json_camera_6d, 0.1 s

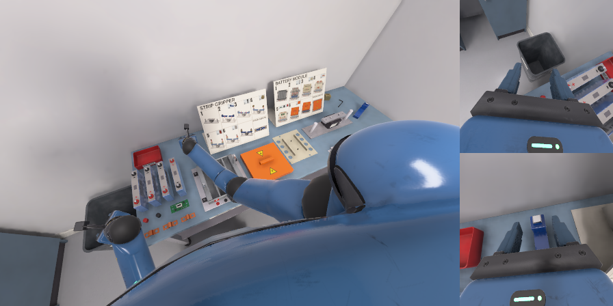R -259 -92 934, -31 -30 90, 92 -32 22, 62. L -457 272 574, -73 25 64, 19 -82 54, 59. Base. Camera 809, 0 -55 -83
{"right": {"position": [-0.259, -0.092, 0.934], "rotation": [-0.225, -0.900, -0.374, 0.922, -0.321, 0.216], "gripper": 0.062}, "left": {"position": [-0.457, 0.272, 0.574], "rotation": [-0.659, -0.515, -0.549, 0.190, -0.820, 0.541], "gripper": 0.059}, "base": [0.000, 0.000, 0.000]}

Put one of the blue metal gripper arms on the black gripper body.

{"right": {"position": [-0.259, -0.089, 0.942], "rotation": [-0.225, -0.900, -0.374, 0.922, -0.321, 0.216], "gripper": 0.062}, "left": {"position": [-0.458, 0.272, 0.574], "rotation": [-0.659, -0.515, -0.548, 0.190, -0.820, 0.541], "gripper": 0.059}, "base": [0.000, 0.000, 0.000]}
